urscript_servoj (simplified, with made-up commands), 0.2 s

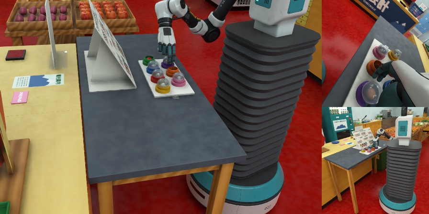R joints 10 21 123 56 -102 -41, 399 -197 873, 0 0 -100, 37 93 0, 58, tips 15 10 124, 24 83 125, 6 83 125, -10 42 62, -22 40 56. Torso joints 341. Base. Camera 1139 908 1463, -45 -70 -55, -86 51 5
servoj([0.1754, 0.3644, 2.1415, 0.9855, -1.7871, -0.7145])
rq_move(101)
set_thumb([0.015, 0.010, 0.124])
set_index([0.024, 0.083, 0.125])
set_middle([0.006, 0.083, 0.125])
set_ring([-0.010, 0.042, 0.062])
set_little([-0.022, 0.040, 0.056])
set_torso([0.341])
set_base([0.000, 0.000, 0.0000])

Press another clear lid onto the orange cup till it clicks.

servoj([0.2223, 0.4743, 2.1650, 1.1513, -1.8191, -0.7130])
rq_move(91)
set_thumb([0.015, 0.008, 0.124])
set_index([0.024, 0.086, 0.125])
set_middle([0.006, 0.085, 0.125])
set_ring([-0.010, 0.042, 0.063])
set_little([-0.021, 0.040, 0.058])
